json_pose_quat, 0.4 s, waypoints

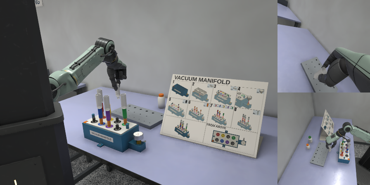R 414 -442 211, 6 -5 -100, 77 -63 8, 8, tips 19 37 149, 21 74 150, 8 54 75, -14 51 67. Base. Camera -722 -107 545, 88 -35 -31, -39 -92 -6
{"arm": {"position": [0.414, -0.442, 0.211], "rotation": [0.036, 0.903, 0.429, 0.015], "gripper": 0.008, "thumb": [0.019, 0.037, 0.149], "index": [0.021, 0.074, 0.150], "middle": [0.008, 0.054, 0.075], "ring": [-0.014, 0.051, 0.067]}, "base": [0.000, 0.000, 0.000]}

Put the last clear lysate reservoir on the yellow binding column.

{"arm": {"position": [0.338, -0.388, 0.243], "rotation": [0.029, 0.875, 0.482, 0.014], "gripper": 0.000, "thumb": [0.021, 0.054, 0.144], "index": [0.023, 0.057, 0.144]}}
